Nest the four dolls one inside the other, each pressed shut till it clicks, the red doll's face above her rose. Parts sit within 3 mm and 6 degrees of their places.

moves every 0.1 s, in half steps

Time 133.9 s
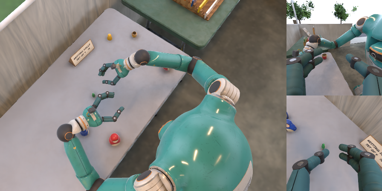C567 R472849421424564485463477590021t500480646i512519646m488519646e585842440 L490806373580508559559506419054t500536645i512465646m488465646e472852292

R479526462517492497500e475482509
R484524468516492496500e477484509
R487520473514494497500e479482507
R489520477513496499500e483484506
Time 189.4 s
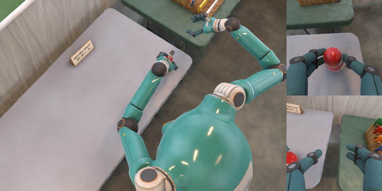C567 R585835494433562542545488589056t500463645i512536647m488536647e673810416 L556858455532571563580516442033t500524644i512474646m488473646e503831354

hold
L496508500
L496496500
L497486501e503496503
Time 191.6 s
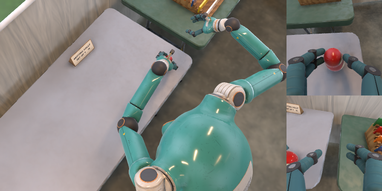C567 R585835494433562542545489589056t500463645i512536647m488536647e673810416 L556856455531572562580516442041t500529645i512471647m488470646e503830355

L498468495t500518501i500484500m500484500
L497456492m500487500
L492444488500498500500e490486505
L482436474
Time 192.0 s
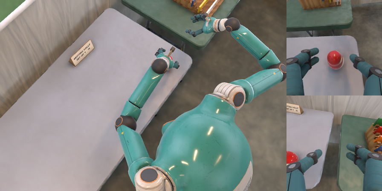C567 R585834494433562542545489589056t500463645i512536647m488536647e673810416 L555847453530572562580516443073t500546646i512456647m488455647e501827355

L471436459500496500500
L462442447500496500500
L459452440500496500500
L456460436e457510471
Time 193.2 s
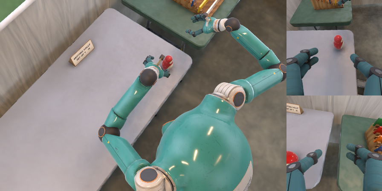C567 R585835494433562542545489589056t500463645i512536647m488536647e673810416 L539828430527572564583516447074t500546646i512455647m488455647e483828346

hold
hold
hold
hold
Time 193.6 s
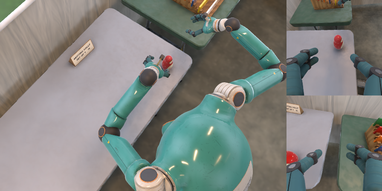C567 R585835494433562542545489589056t500463645i512536647m488536647e673810416 L539828430527572564583516447074t500546646i512455647m488455647e483828346

done
